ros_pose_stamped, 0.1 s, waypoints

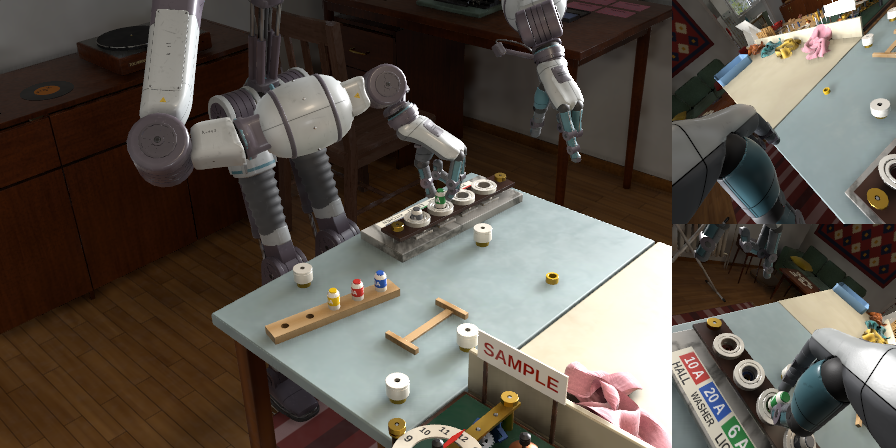R 541 -40 871, 0 0 -100, 94 35 0, 8, tips 21 37 153, 24 74 155, 9 56 79. L 642 212 922, 0 0 -100, -94 34 0, 84, tips 22 13 152, 22 -129 153, 9 -54 93. Base. Camera 1504 -1176 1673, -65 57 -51, 68 73 -6
right_pose: {position: {x: 0.5409, y: -0.0398, z: 0.8709}, orientation: {x: 0.572, y: 0.820, z: -0.001, w: 0.002}}
right_gripper: {position: 0.0080}
right_thumb: {thumb_x: 0.0214, thumb_y: 0.0369, thumb_z: 0.1530}
right_index: {index_x: 0.0238, index_y: 0.0745, index_z: 0.1550}
right_middle: {middle_x: 0.0091, middle_y: 0.0561, middle_z: 0.0787}
left_pose: {position: {x: 0.6418, y: 0.2120, z: 0.9217}, orientation: {x: 0.572, y: -0.820, z: -0.001, w: 0.001}}
left_gripper: {position: 0.0844}
left_thumb: {thumb_x: 0.0218, thumb_y: 0.0134, thumb_z: 0.1517}
left_index: {index_x: 0.0220, index_y: -0.1286, index_z: 0.1531}
left_middle: {middle_x: 0.0088, middle_y: -0.0541, middle_z: 0.0932}
base: {forward: 0.0000, left: 0.0000, turn_left: 0.000}

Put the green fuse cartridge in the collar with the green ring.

right_pose: {position: {x: 0.5411, y: -0.0403, z: 0.8586}, orientation: {x: 0.575, y: 0.818, z: 0.004, w: -0.001}}
right_gripper: {position: 0.0000}
right_thumb: {thumb_x: 0.0224, thumb_y: 0.0456, thumb_z: 0.1510}
right_index: {index_x: 0.0248, index_y: 0.0659, index_z: 0.1526}
right_middle: {middle_x: 0.0091, middle_y: 0.0562, middle_z: 0.0787}
left_pose: {position: {x: 0.6418, y: 0.2120, z: 0.9217}, orientation: {x: 0.573, y: -0.820, z: 0.003, w: 0.005}}
left_gripper: {position: 0.0840}
left_thumb: {thumb_x: 0.0218, thumb_y: 0.0136, thumb_z: 0.1516}
left_index: {index_x: 0.0221, index_y: -0.1298, index_z: 0.1530}
left_middle: {middle_x: 0.0089, middle_y: -0.0541, middle_z: 0.0933}
base: {forward: -0.0001, left: -0.0002, turn_left: -0.001}
